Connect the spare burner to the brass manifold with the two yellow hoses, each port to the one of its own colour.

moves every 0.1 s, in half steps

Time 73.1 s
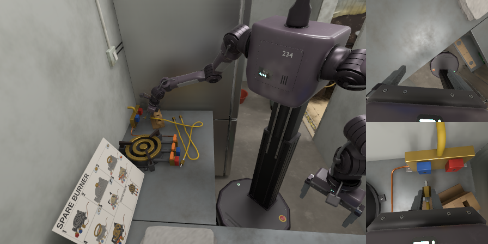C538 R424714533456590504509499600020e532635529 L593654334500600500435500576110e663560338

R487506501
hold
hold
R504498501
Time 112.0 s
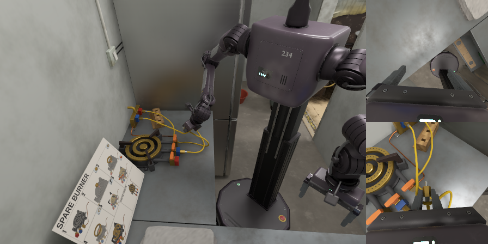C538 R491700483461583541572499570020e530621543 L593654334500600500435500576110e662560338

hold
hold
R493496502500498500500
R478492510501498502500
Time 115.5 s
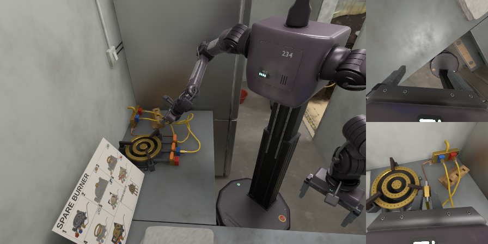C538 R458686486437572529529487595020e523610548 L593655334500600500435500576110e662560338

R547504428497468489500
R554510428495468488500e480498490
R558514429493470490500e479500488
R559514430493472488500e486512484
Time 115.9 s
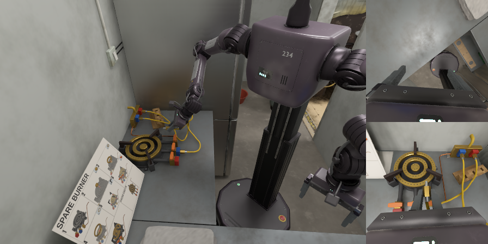C538 R468687470438578511504488599020e518609546 L593655334500600500435500576110e662560338

R559516430493472488500e487516482
R559516431494472490500e488520478
R561518432494476490500e489526474
R559526438494482490500
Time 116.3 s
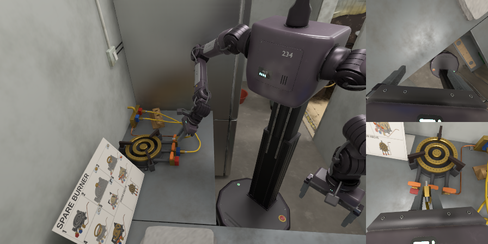C538 R481691454444583496482493598020e514613541 L593654334500600500435500576110e662560338

R556536443494492492500
R552550455493508496500
R547560467494520498500
R542566477496528501500
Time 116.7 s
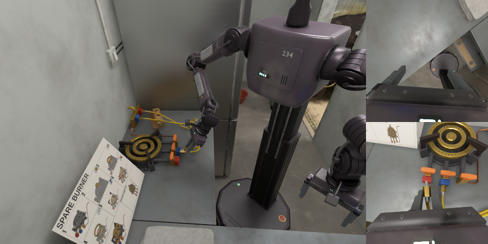C538 R492702444446584494486498599020e508620528 L593655334500600500435500576110e662560338

R533566485496532501500
R515562492498526501500
R499556498498518501500
R485542502498510499500
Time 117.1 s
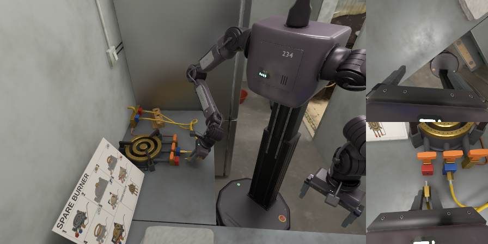C538 R495716441444583503505500600020e508630516 L593655334500600500435500576110e662560338

R482526503
R491512504
R498502501
hold
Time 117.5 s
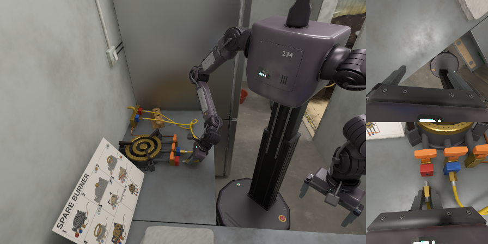C538 R492720441445584503506500600020e511632517 L593655334500600500435500576110e662560338

R501498502500502500500
L501498502
R499500502
R490502506
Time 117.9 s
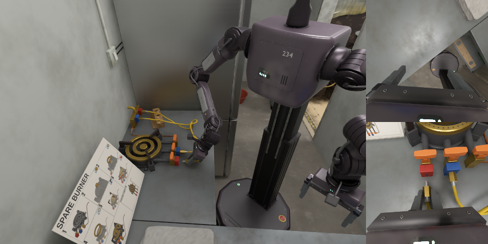C538 R492720441445584504507500600020e512632517 L593655334500600500435500576110e662560338

R483504508499502502500
R481502507
R482500503
R482500503
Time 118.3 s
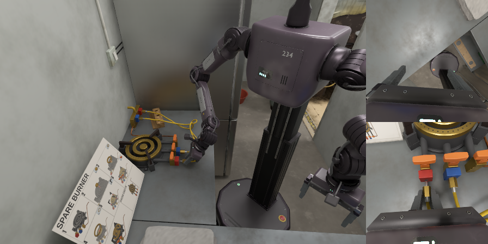C538 R487720442445583504507500600020e512632518 L593655334500600500435500576110e662560338

R482498503
R476498506
R465498505
R455498506
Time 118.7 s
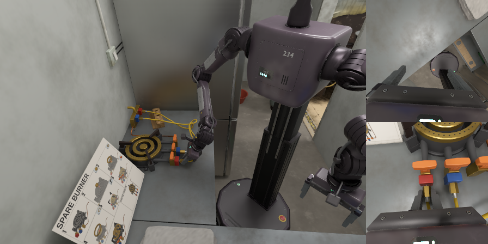C538 R484720442446584504507499600020e515632519 L594655334500600500435500576110e662560338

R451498505
R451498505
hold
hold
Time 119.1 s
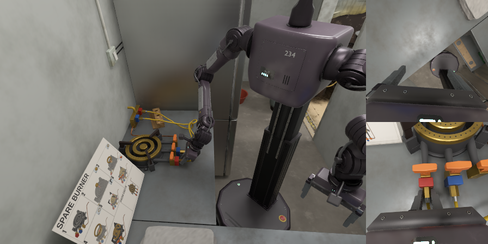C538 R483721443447585504506499600020e517633520 L594654334500600500435500576110e661559338

hold
hold
hold
R476498504
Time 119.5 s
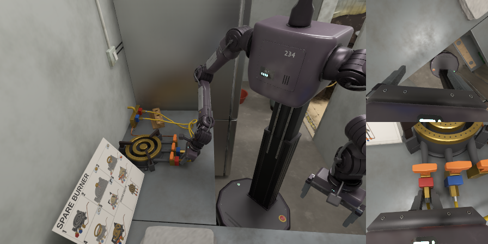C538 R483721443447585504507499600020e517633520 L594654334500600500435500576110e661559338

R487498502
R498498501
R506496502
R508496502499502502500
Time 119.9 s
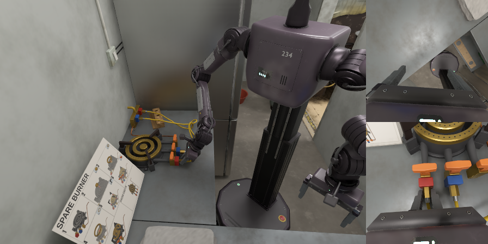C538 R483721443445584504507500600020e514632519 L592655334500600500435500576110e661560338

hold
hold
R506496502499500502513
hold
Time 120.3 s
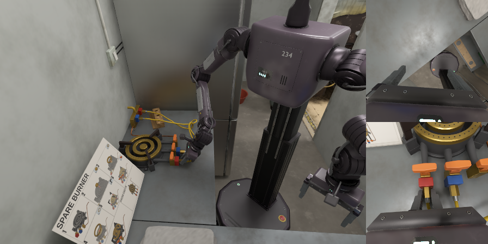C538 R483721443445583504507500600020e514632519 L593655334500600500435500576110e662560338

hold
hold
hold
hold
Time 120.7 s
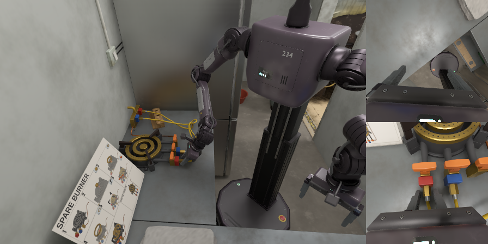C538 R484720442445583504507500600033e514632519 L593655334500600500435500576110e662560338

R504494501
R510484501
R521472506
R534462514501500498500
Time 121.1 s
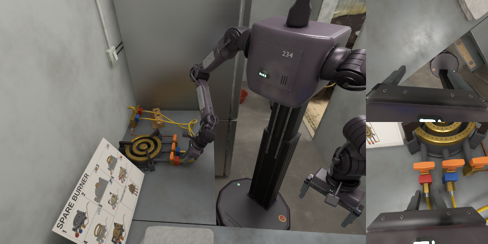C538 R487716443445583504508500600033e513631520 L593655334500600500435500576110e662560338

R537466531501500496500
R535482552499502496500
R528498564500502494500
R519510564500502494500
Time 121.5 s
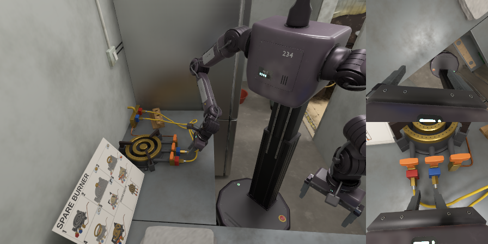C538 R494713454448586505509500600033e513625528 L593655334500600500435500576110e662560338

R507522550499502496500
R490532526499500498500e515500515
R482534512
R484530504
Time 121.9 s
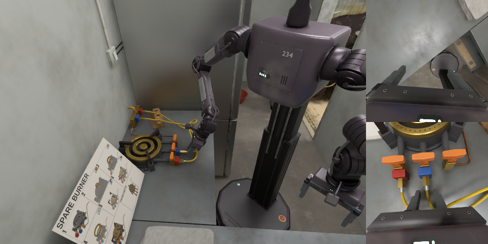C538 R492720459450586505509500600033e516624533 L593655334500600500435500576110e662560338

R491520504
hold
hold
hold
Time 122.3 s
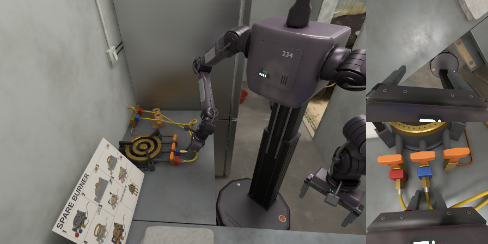C538 R491721460450586504509500600033e517625532 L593655334500600500435500576110e662560338

R502500501500500500467
hold
hold
hold
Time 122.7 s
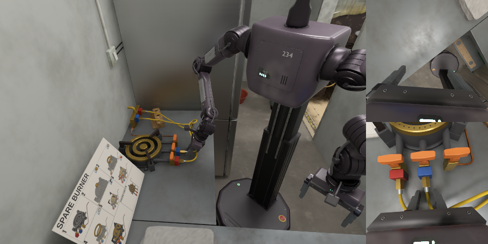C538 R491721459450586505509500600030e517625532 L593655334500600500435500576110e662560338

hold
hold
hold
hold
R493498502
